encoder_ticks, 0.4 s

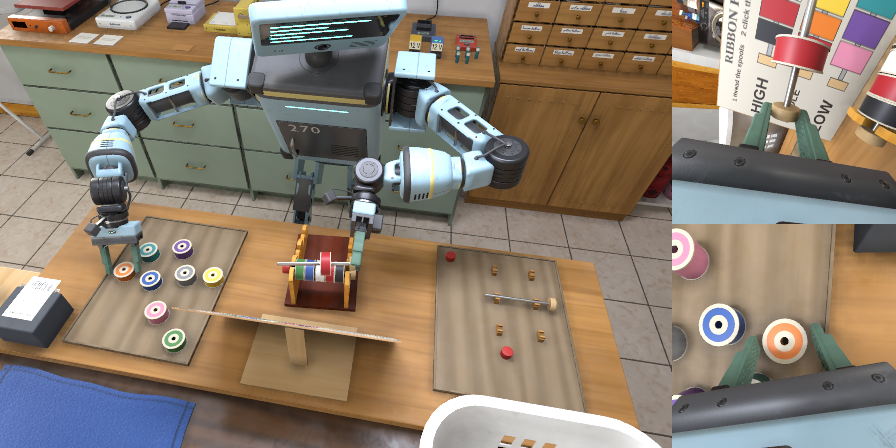R joints 77 72 -56 97 -108 56 9, 570 -444 35, 49 12 -86, 26 -97 1, 62. L joints 119 46 -96 128 -160 81 6, 579 169 204, 92 0 -40, -40 -7 -91, 30. Torso joints 388. Base. Camera 1169 232 955, -67 -12 -73, -18 98 0
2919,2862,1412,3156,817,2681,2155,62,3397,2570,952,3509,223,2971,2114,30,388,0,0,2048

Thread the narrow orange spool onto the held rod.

2913,2860,1409,3153,813,2673,2156,62,3397,2570,952,3510,223,2971,2114,0,388,0,0,2048
